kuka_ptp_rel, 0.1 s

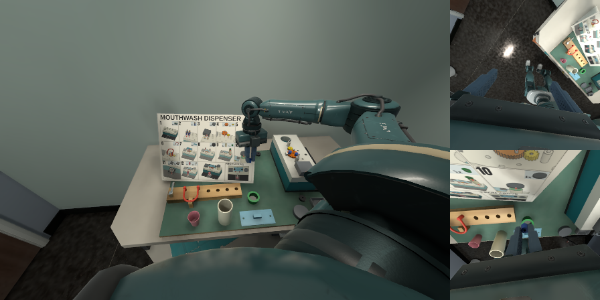R joints 77 72 -87 99 -86 89 -133, 393 -381 183, -20 8 -98, -35 -94 -1, 13. L joints -16 146 43 76 142 -110 26, 393 278 620, 0 0 -100, 0 -100 0, 110. Torso joints 485. Base. Head -35 42. Camera 98 -48 620, 61 -43 -67, -57 -82 0

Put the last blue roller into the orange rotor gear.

R: PTP_REL {A1 0.57, A2 1.85, A3 0.86, A4 -1.71, A5 0.36, A6 1.20, A7 0.25}
R: GRIP(0.1)
